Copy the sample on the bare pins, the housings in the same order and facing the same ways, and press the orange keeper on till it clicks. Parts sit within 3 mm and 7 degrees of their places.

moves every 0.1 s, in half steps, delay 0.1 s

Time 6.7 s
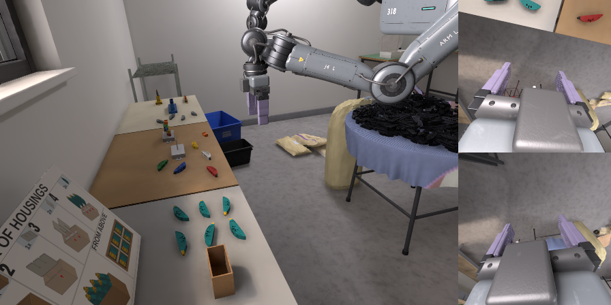C524 R530559580500600500479500598094e590459611 L517570457500600500479500598094e598544432

hold
B500499503
B500497509
B499495518
B499493528
B499490537
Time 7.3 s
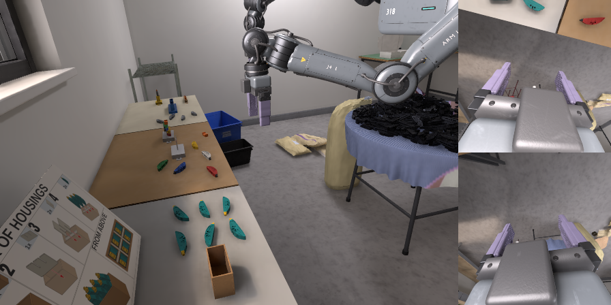C524 R526559577500600500475500597094e586459610 L518570454500600500475500597094e600544431

B499487545
B499485552
B499484559
B499483565
B498481569
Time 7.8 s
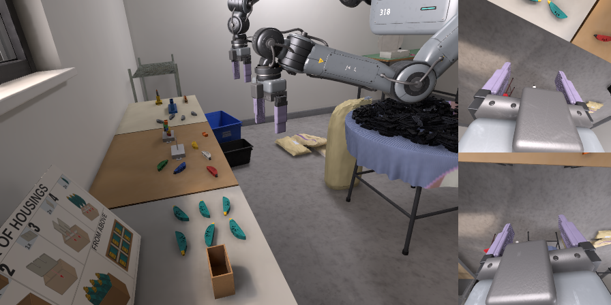C524 R508559558500600500457500590094e562459603 L524570435500600500457500590094e608544430

B498480573
B499479576
B499478578
B499478579
B499479579
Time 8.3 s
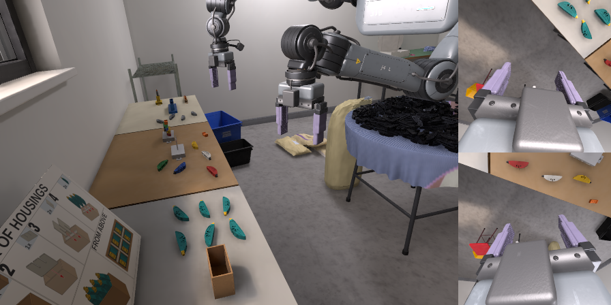C524 R489559524500600500432500574094e529459584 L540570412500600500432500574094e622544431

B498479577
B498479574
B499480571
B499482566
B499484560
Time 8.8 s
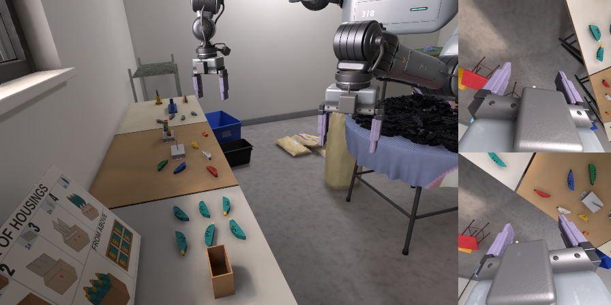C524 R481559487500600500414500551094e501459554 L562570394500600500414500551094e636544436

B499485554
B499487547
B499489539
B499492531
B499494522
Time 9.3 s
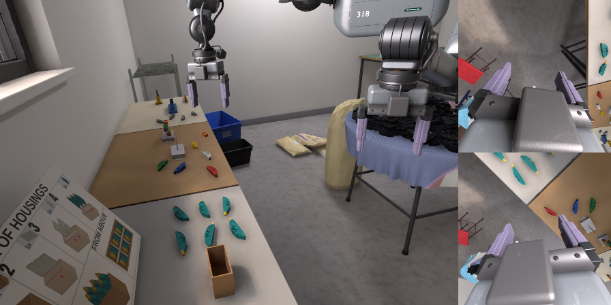C524 R482559462500600500406500534094e488459531 L579570386500600500406500534094e643544441

B499497513
hold
hold
hold
hold
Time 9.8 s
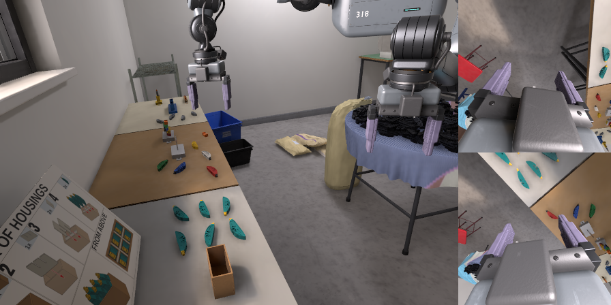C524 R483559458500600500405500531094e486459525 L582570385500600500405500531094e645544443

hold
R495504521500492500460
R490510542500484500460
R490514552500478500460e498530555
R490514555500470500500e503516554
R488514558500466500460e511486547
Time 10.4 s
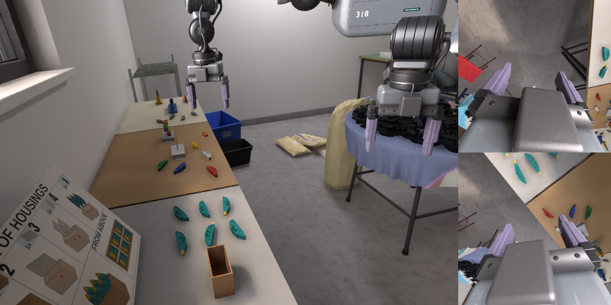C524 R481561466500600500402500521088e486464534 L582570385500600500405500531094e645544443

R486514561500464500466e517460534
R485516566502464501500
R486520568502464501500
R487522567500464500500
R486524564500464500500
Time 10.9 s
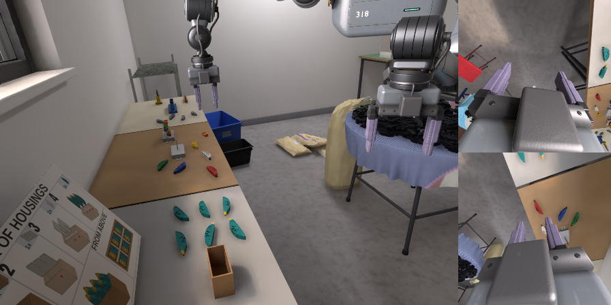C524 R477565483500600500401500486040e490455544 L582570385500600500405500531094e645544443

R487532560500464500500
R488540555500466500500
R491542540500476500500
R497540522500488500500
R499528509
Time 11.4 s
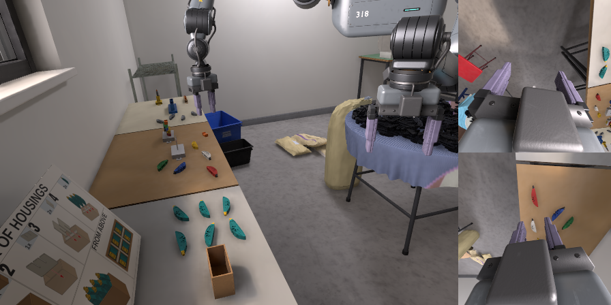C524 R474574498500600500410500456040e493450547 L582570385500600500405500531094e645544443

R500512503
hold
hold
hold
R500506500e500506497 L500506500e500506500
R500516500e500516497 L500516500e500516500
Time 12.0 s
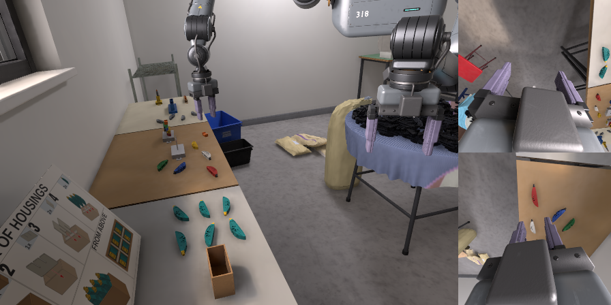C524 R474578500500600500411500455040e492453546 L582570385500600500405500531094e645544442

R500528500e500528500 L500528500e500528500
R500536500e500538500 L500538500e500538500
R500544500e498546499 L500544500e502542501
R500550500e497548498 L500548500e500542503
R500548500e497546498 L500548500e500542503
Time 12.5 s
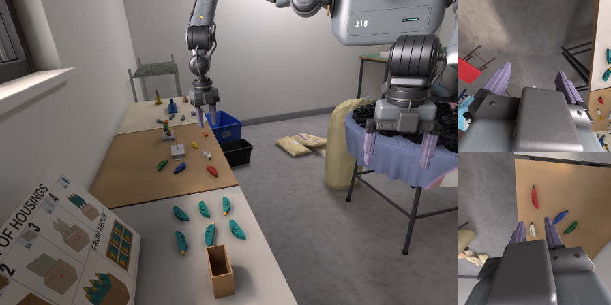C524 R474587500500600500411500455040e491461546 L582578385500600500405500531094e645552443

R500542500e498542499 L500542500e502542501
R500538500e500540500 L500540500e500540500
R500536500e500538500 L500536500e500538500
R500538500e500540500 L500538500e500538500
R500538500e500538500 L500538500e500538500
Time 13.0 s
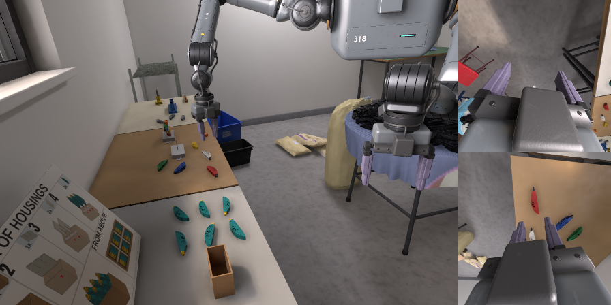C524 R474599500500600500411500455040e491473546 L582591385500600500405500531094e645564443

R500536500e500536500 L500536500e500538500
R500538500e500538500 L500536500e500538500
R500540500e500540500 L500540500e500540500
R500540500e500540500 L500542500e500540500
R500538500e500540500 L500540500e500540500
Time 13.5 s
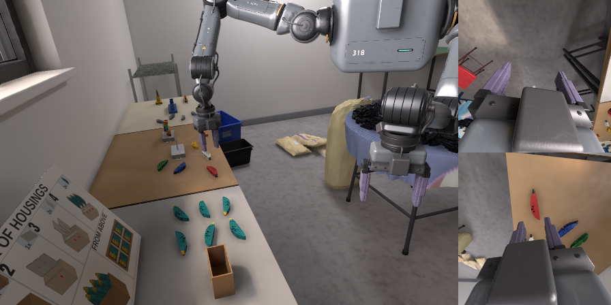C524 R474610500500600500411500455040e491484546 L582601385500600500405500531094e645575443

R500536500e500538500 L500536500e500540500
R500538500e500538500 L500536500e500540500
R500540500e500540500 L500540500e500540500
R500540500e498540499 L500540500e501540498
R500538500e500538500 L500538500e501538498
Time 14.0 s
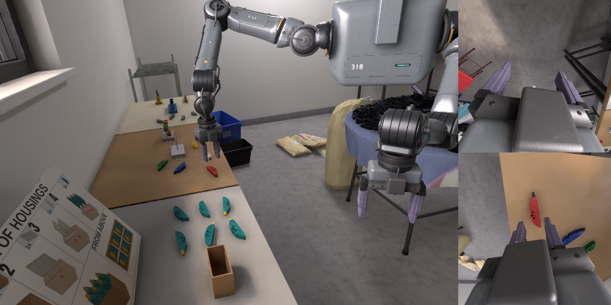C524 R474621500500600500411500455040e491495546 L582613385500600500405500531094e645586443

R500530500e503532500 L500530500e498536499
R500520500e504524501 L500520500e497530498
R500510500 L499510502e500516497
Le500504500
hold
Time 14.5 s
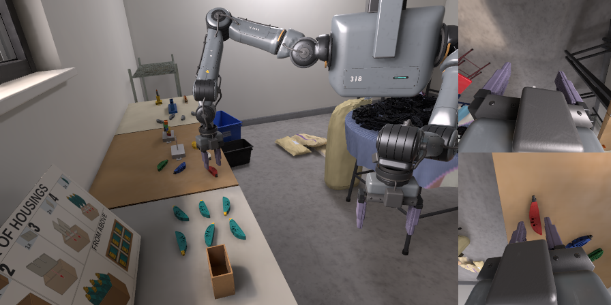C524 R474628500500600500411500455040e492502546 L582620385500600500405500531094e645594442

hold
R501514498
R500526497
R500528497
R500524500
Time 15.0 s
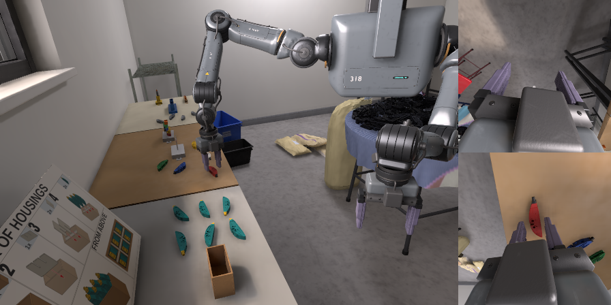C524 R474631499500600500411500455040e491505546 L582620385500600500405500531094e645594443

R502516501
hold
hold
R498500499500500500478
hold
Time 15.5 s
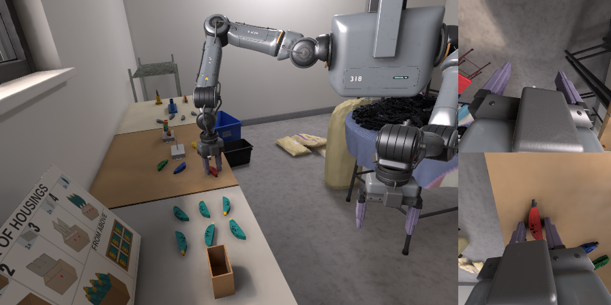C524 R474634499500600500411500455040e490508546 L582620385500600500405500531094e645594443

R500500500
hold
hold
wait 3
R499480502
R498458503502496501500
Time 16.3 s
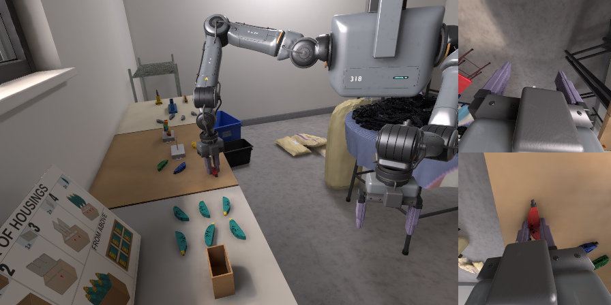C524 R474634499500600500411500455022e490508546 L582620385500600500405500531094e645594443

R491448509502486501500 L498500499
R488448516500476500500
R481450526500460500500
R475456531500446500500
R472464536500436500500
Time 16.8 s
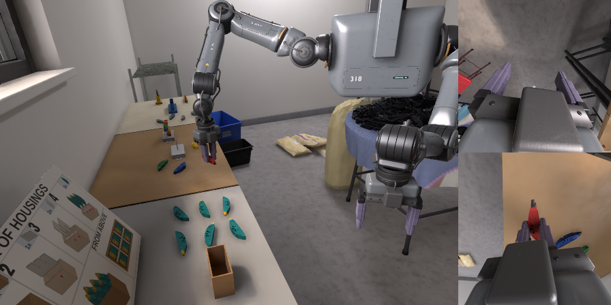C524 R471621503499600500421500438022e495495547 L582620385500600500405500531094e645594443

R469470540500428500500
R467474543500424500500
R466478544500424500500e517468483
R463482545500424500500
R463484545500422500500
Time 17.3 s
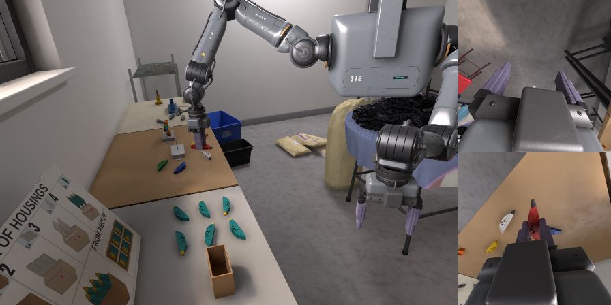C524 R463612514500600500478500402022e501484545 L582620385500600500405500531094e645594443

R463486548500422500500
R463488548500424500500
R463492548500424500500
R463494548499422502500
R462494546499422502500
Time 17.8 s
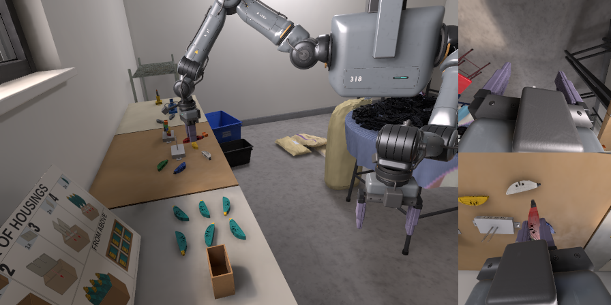C524 R452609527500600500550500413022e502481540 L582620385500600500405500531094e645594443

R463496548502424501500
R463498548502422501500
R463498548500422500500
R463498548500428500500
R463500548500432500500
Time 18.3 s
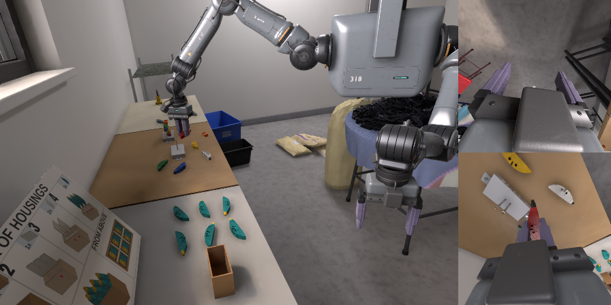C524 R442608541500600500596500471022e500483535 L582620385500600500405500531094e645594443

R462502546500444500500
R466506544500458500500
R473512535499474502500
R483518524499486502500
R492514511
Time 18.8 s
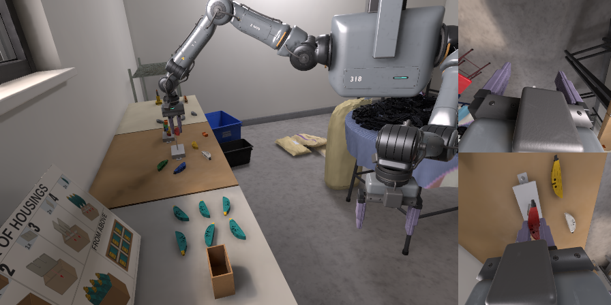C524 R433609553500600500598500518022e495491536 L582620385500600500405500531094e645594443

hold
hold
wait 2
R498502499
R496504499501500498500
R497506500
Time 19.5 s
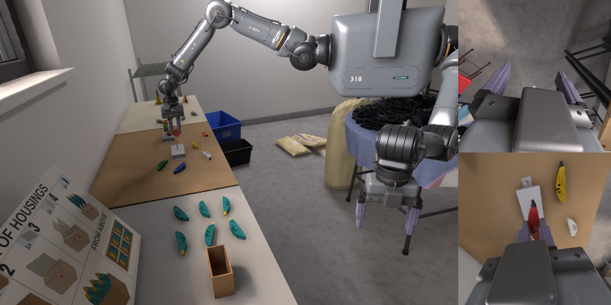C524 R431611554500600499598500520022e494493536 L582620385500600500405500531094e645594443

R500508500
R501508498
R501508498
R500510500
R500510500
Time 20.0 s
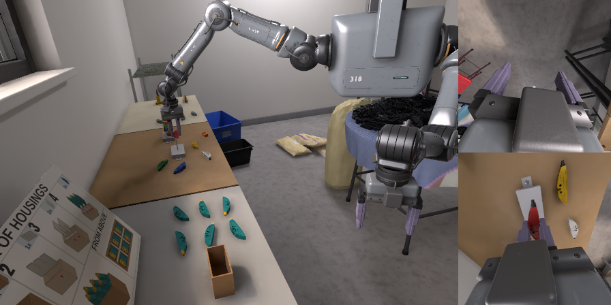C524 R431613554501600500598499520022e493495536 L582620385500600500405500531094e645594443

R500510500
R500508500
hold
hold
hold
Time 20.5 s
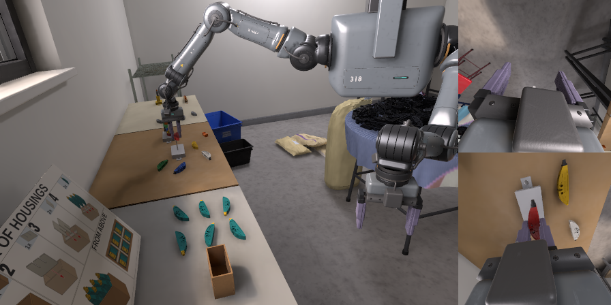C524 R431615554501600500598499520022e492496536 L582620385500600500405500531094e645594443

R500518500
R500536500
R502548501
R500550500
R500544500
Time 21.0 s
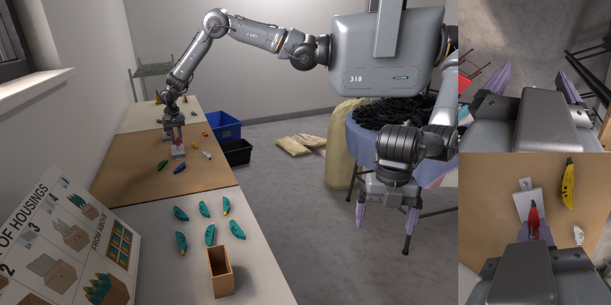C524 R431623554501600500598499520022e490501537 L582620385500600500405500531094e645594443

R500532500499500502518
R500516500
hold
hold
R500500500
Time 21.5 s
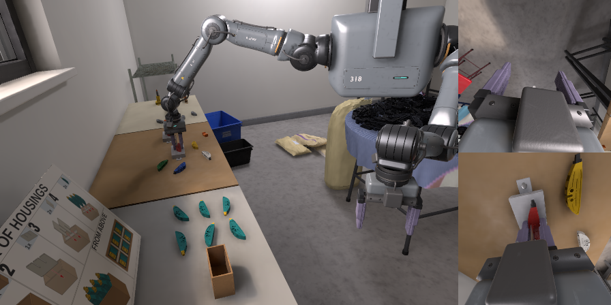C524 R431629554500600499598500520022e489506538 L582620385500600500405500531094e645594443

hold
hold
hold
R500482500
R500460500
R499436502501498498500 L500500500
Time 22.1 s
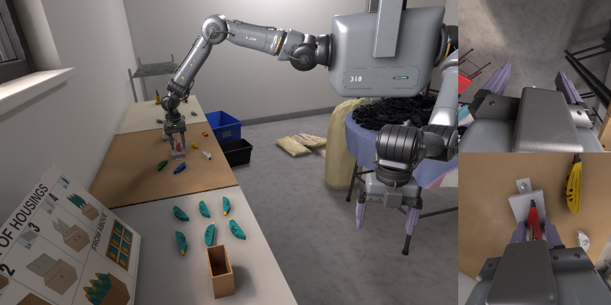C524 R431629554500600499598500520040e489505538 L582620385500600500405500531094e645594443

R502420504501496498500
R510410507500496500500
R518416516500496500500
R540456536500494500500
R560506553500492500500
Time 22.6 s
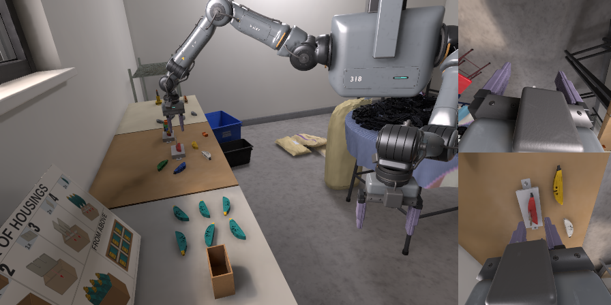C524 R433606556500600500597500523040e496489535 L582620385500600500405500531094e645594443

R562548551500492500500
R549568542
R532578528500498497500
R517578514501498498500
R507562507500498500500
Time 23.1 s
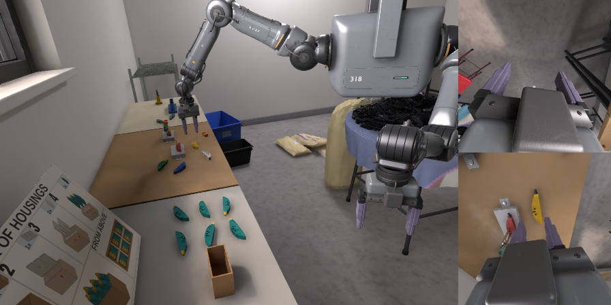C524 R447618568500600500596500529040e495492540 L582620385500600500405500531094e645594443

R502540501
R498520499
hold
hold
R500498500
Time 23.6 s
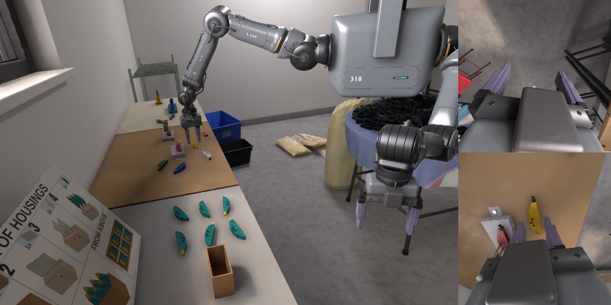C524 R448628569500600500596500529040e492500541 L582620385500600500405500531094e645594443

hold
hold
R500512500
R500524500
R500528500
R500524500
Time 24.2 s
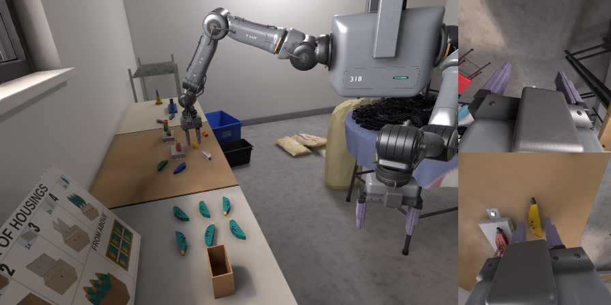C524 R448631569500600500596500529040e491502542 L582620385500600500405500531094e645594443

R500514500502500501500
hold
hold
R500498500500500500478
hold
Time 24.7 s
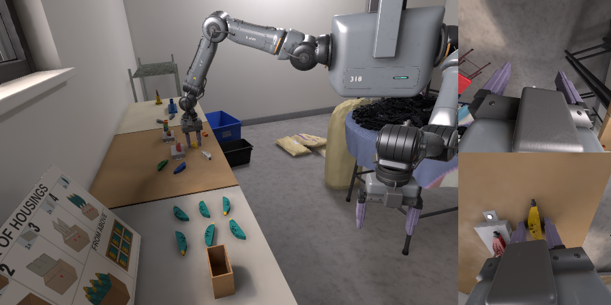C524 R448634569500600500596500529040e490504542 L582620385500600500405500531094e645594443

R500500500
hold
hold
hold
hold
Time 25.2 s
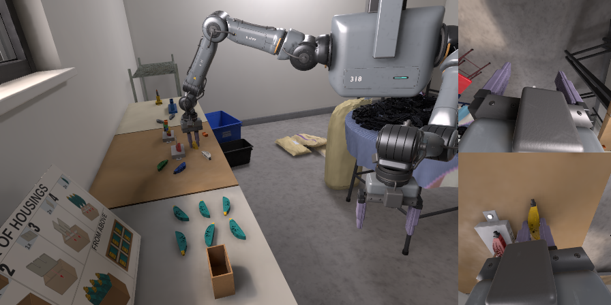C524 R448634569500600500596500529022e490504542 L582620385500600500405500531094e645594443

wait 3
R500480500
R498456499
R492430494500502500500
R485414487498504499500
R468412472498508499500
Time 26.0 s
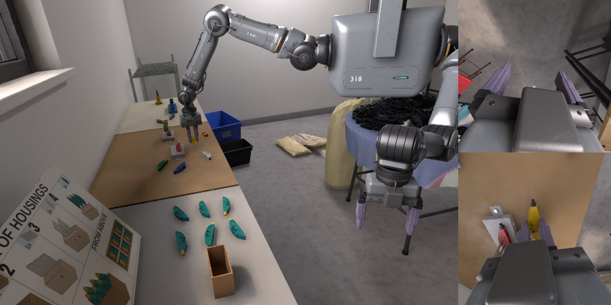C524 R447625568500600501596500529022e493497540 L582620385500600500405500531094e645594443

R455424460500510500500
R444450448500508500500
R441476445500506500500
R456502461500504500500
R477518481500502500500
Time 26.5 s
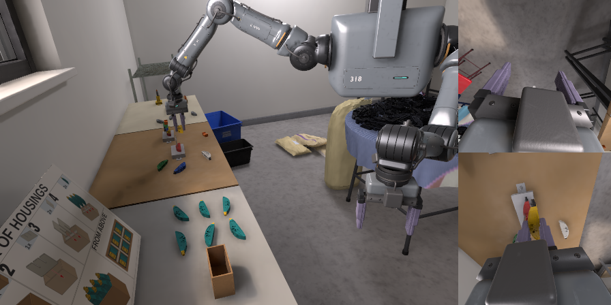C524 R434608557500600500598500522022e495490536 L582620385500600500405500531094e645594443

R491516491
hold
hold
hold
hold
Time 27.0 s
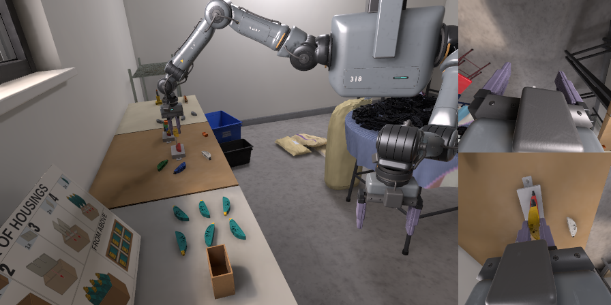C524 R431610554500600500598500521022e494493535 L582620385500600500405500531094e645594443

R500502500
R500504500
R500506500
R500508500
R500510500
R500510500
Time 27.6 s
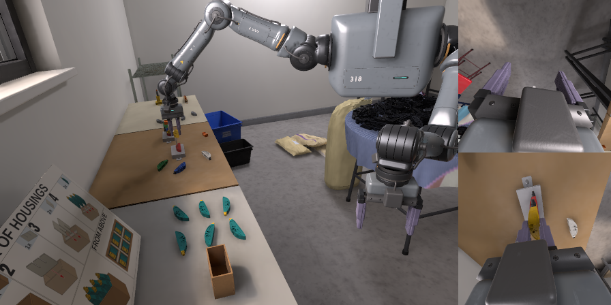C524 R431612554500600500598500521022e493494535 L582620385500600500405500531094e645594443

R500508500
R500508500
R500508500
R500510500
hold
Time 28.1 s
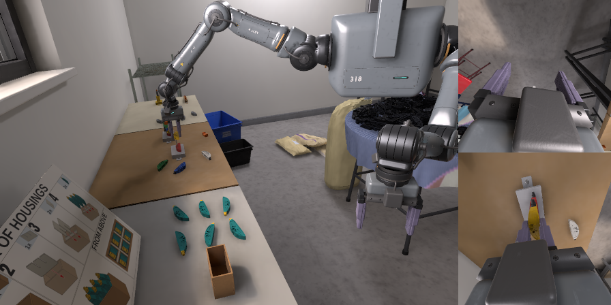C524 R431614554500600500598500521022e492495536 L582620385500600500405500531094e645594443

hold
R499500502
hold
hold
R500512500
R500526500
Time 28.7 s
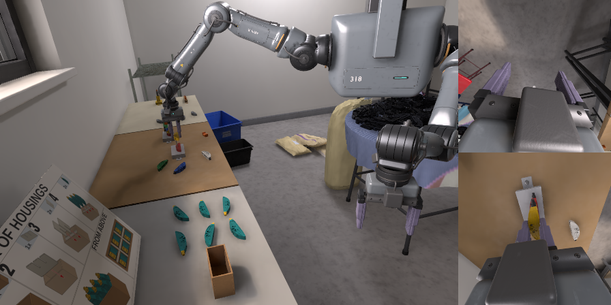C524 R431615554500600500598500521022e492496536 L582620385500600500405500531094e645594443

R502536501
R500538500
R500532500
R500524500500502500518
R500512500
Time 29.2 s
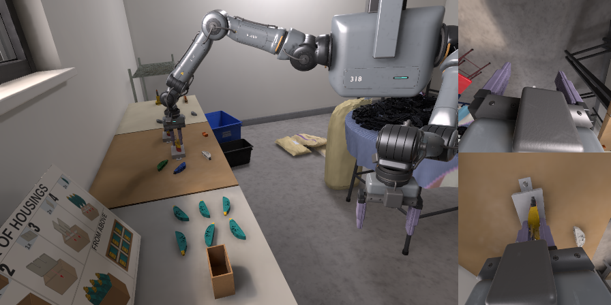C524 R431624554500600500598500521022e490502537 L582620385500600500405500531094e645594443

hold
hold
hold
hold
hold
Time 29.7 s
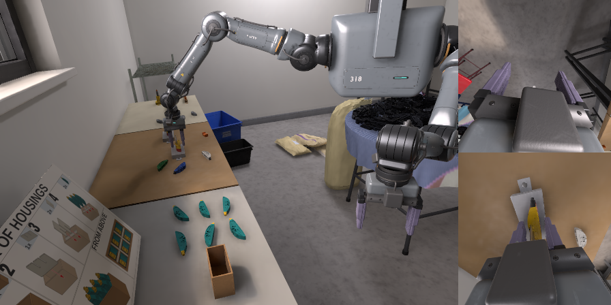C524 R431625554500600500598500520040e489503537 L582620385500600500405500531094e645594443

hold
R501482496
R501464488500504500500
R506458465500514500500
R514460439500524500500
R519468418500530500500
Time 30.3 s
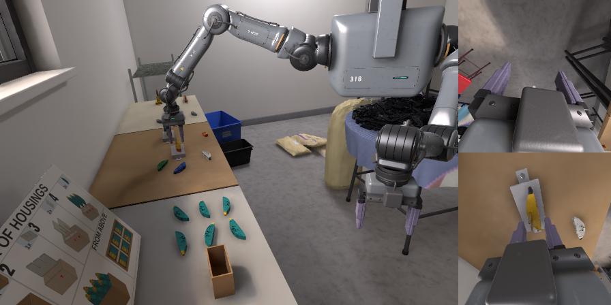C524 R432618549500600500599500513040e491498535 L582620385500600500405500531094e645594443

R521480409500532500500
R521488405500534500500
R521494405500534500500
R520504406500532500500
R519518415500532500500
